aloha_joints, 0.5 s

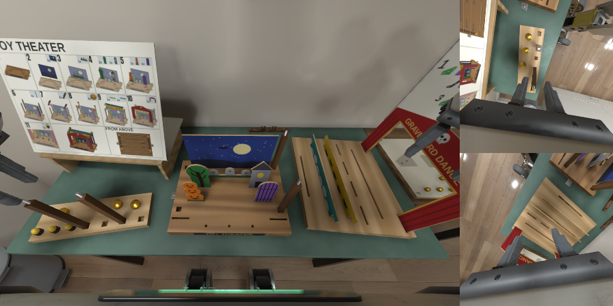R joints 108 92 -91 128 -79 104 -97, 289 -366 282, -1 1 -100, 71 71 0, 60. L joints 122 104 -105 137 -83 105 -53, 248 371 256, 1 -2 -100, -100 -4 -1, 32. Torso joints 421. Base. Head 0 52. Camera 115 0 527, 61 0 -79, 0 -100 0
[2.121, 1.816, -1.833, 2.384, -1.441, 1.831, -0.926, 0.29, 1.890, 1.614, -1.585, 2.242, -1.378, 1.820, -1.701, 0.55, 0.421, 0.000, 0.000, 0.000, 0.001, 0.909]

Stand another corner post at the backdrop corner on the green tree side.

[2.061, 1.894, -1.847, 2.327, -1.551, 1.815, -0.976, 0.29, 1.889, 1.615, -1.586, 2.243, -1.380, 1.819, -1.701, 0.55, 0.422, 0.000, 0.000, 0.000, 0.001, 0.908]
